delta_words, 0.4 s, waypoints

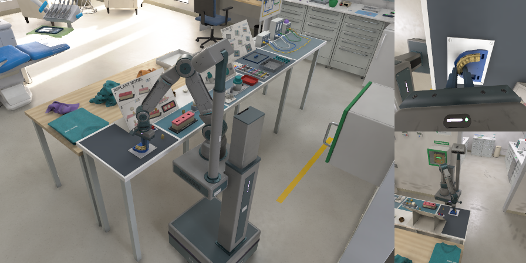R -269 1144 1378, 0 100 0, -86 0 52, 13. Base. Camera 1179, 2 60 80, 100 -3 0

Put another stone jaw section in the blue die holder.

R up 2 open 15 B500500500
